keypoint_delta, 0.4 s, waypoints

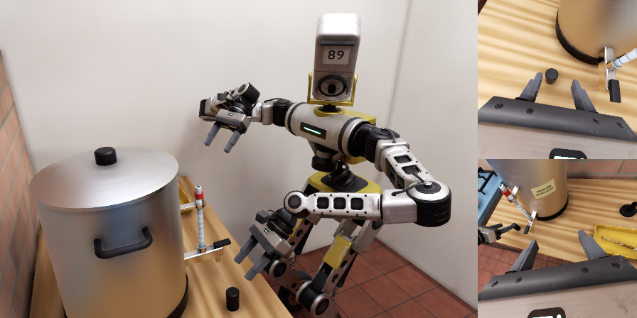R -70 397 1031, -49 67 -56, -75 0 66, 79. L 12 595 684, -65 70 -28, -40 0 92, 57. Base. Camera 702, 0 40 92, 100 0 0

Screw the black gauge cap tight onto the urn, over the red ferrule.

R500500500 L500531498500499486510499491 B500500500
